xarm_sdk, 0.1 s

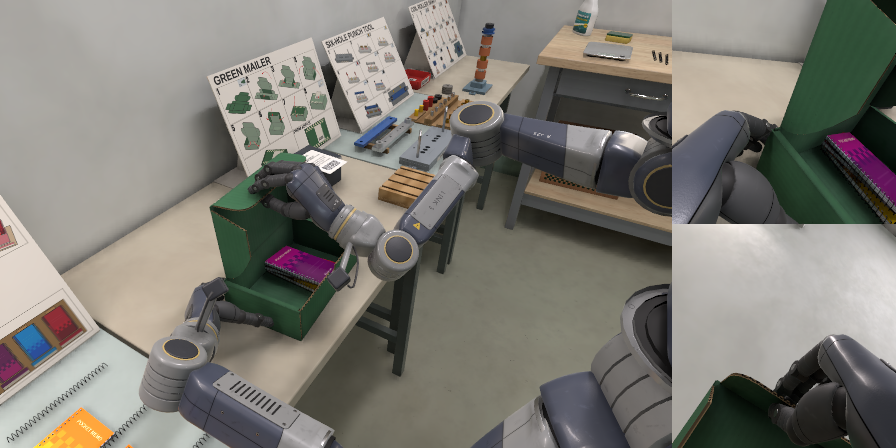R 630 59 1027, 97 9 -23, 22 3 97, 0, tips 15 39 123, 20 51 125, 3 52 124, -13 51 122, -27 53 108. L 623 133 843, -16 -81 -56, -97 22 -5, 96, tips 15 12 123, 21 -107 124, 4 -106 125, -13 -107 122, -27 -103 103. Base. Camera 211 514 1402, 42 -69 -59, -86 -52 0
right.set_servo_cartesian([630.0, 59.5, 1027.2, 103.0, 0.3, 95.5])
right.set_gripper_position(0)
right.move_thumb(15.4, 39.1, 123.4)
right.move_index(20.0, 51.5, 124.9)
right.move_middle(3.4, 51.9, 124.4)
right.move_ring(-12.5, 51.4, 121.6)
right.move_little(-27.1, 52.8, 108.4)
left.set_servo_cartesian([623.0, 132.7, 843.3, -175.0, -56.0, -107.0])
left.set_gripper_position(850)
left.move_thumb(14.6, 12.0, 123.0)
left.move_index(20.8, -106.6, 123.9)
left.move_middle(4.4, -105.8, 124.9)
left.move_ring(-12.6, -106.6, 121.7)
left.move_little(-27.5, -103.1, 102.9)
base.move(0.0, 0.0, 0.0)

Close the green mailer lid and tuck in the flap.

right.set_servo_cartesian([633.6, 58.1, 1018.5, 100.1, 0.1, 95.0])
right.move_thumb(18.2, 63.4, 112.6)
right.move_index(19.7, 36.3, 118.0)
right.move_middle(4.3, 44.6, 120.8)
right.move_ring(-11.4, 44.5, 118.3)
right.move_little(-27.0, 52.9, 108.4)
left.set_servo_cartesian([622.9, 132.2, 842.6, -175.1, -55.9, -107.1])
left.move_thumb(14.9, 11.5, 123.4)
left.move_index(21.8, -103.6, 123.9)
left.move_middle(4.4, -106.0, 124.9)
left.move_ring(-12.6, -106.8, 121.7)
left.move_little(-27.7, -103.9, 102.2)
